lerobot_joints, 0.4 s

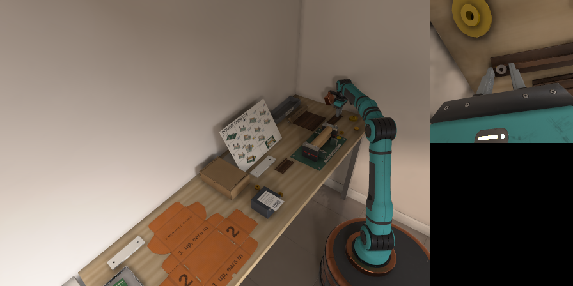R joints 67 23 78 0 79 -48, 378 -759 26, 0 0 -100, 33 94 0, 33. Base. Camera 349 1047 1269, 39 -66 -64, -90 -41 -13
{"j1.pos": 67.3, "j2.pos": 22.8, "j3.pos": 77.8, "j4.pos": -0.1, "j5.pos": 79.3, "j6.pos": -47.7, "grip.pos": 30, "forward.pos": 0.0, "left.pos": 0.0, "turn_left.pos": 0.0}

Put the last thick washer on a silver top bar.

{"j1.pos": 67.3, "j2.pos": 22.7, "j3.pos": 78.0, "j4.pos": -0.2, "j5.pos": 79.2, "j6.pos": -47.7, "grip.pos": 15, "forward.pos": 0.0, "left.pos": 0.0, "turn_left.pos": 0.0}
